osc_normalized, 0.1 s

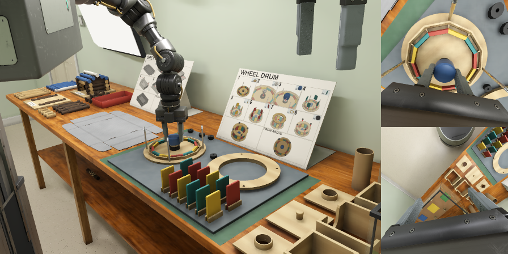R 540 -284 472, 0 0 -100, 0 100 0, 110. L 349 466 60, 0 0 -100, 94 -34 0, 48. Base. Camera 319 -732 552, 7 93 -35, 99 -10 -6

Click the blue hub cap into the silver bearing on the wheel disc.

[0.000, 0.000, 0.000, 0.000, 0.000, 0.000, -1.00, 0.000, 0.000, -0.026, 0.000, 0.000, 0.000, 0.31, 0.000, 0.000, 0.000]
